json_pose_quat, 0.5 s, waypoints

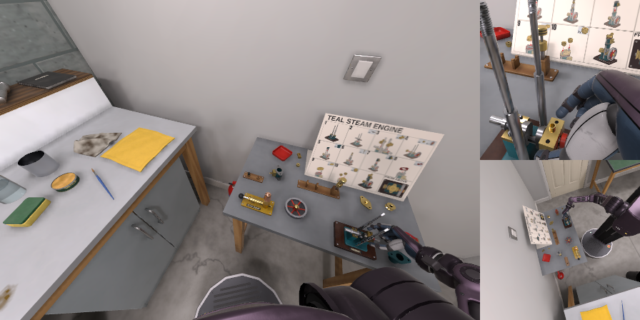R 215 -485 74, 34 54 -77, 86 -51 2, 25, tips 13 13 104, 13 65 105, 6 37 63, -8 34 55, -18 33 50. Base. Camera 126 -17 652, 66 -11 -75, -17 -99 0
{"arm": {"position": [0.215, -0.485, 0.074], "rotation": [0.160, -0.816, -0.466, -0.302], "gripper": 0.025, "thumb": [0.013, 0.013, 0.104], "index": [0.013, 0.065, 0.105], "middle": [0.006, 0.037, 0.063], "ring": [-0.008, 0.034, 0.055], "little": [-0.018, 0.033, 0.050]}, "base": [0.000, 0.000, 0.000]}

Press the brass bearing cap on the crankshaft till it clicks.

{"arm": {"position": [0.215, -0.484, 0.074], "gripper": 0.017, "thumb": [0.013, 0.018, 0.104], "index": [0.013, 0.060, 0.105]}}
